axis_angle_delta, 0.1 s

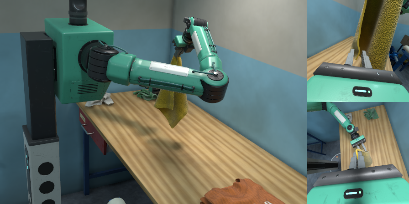R 522 -37 1295, 0 66 -75, 100 0 0, 3. L 550 21 1074, 33 -94 -10, -94 -33 0, 24. Base. Camera -349 -1418 1696, 45 81 -37, 89 -46 6

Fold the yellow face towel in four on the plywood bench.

right position: 0.0 0.0 0.0; rotation: -0.36 -0.25 -0.90 0.1; gripper: 0.5
left position: 0.0 0.0 0.0; rotation: 0.28 -0.96 0.04 0.1; gripper: 1.6
base: 0.0 0.0 0.0
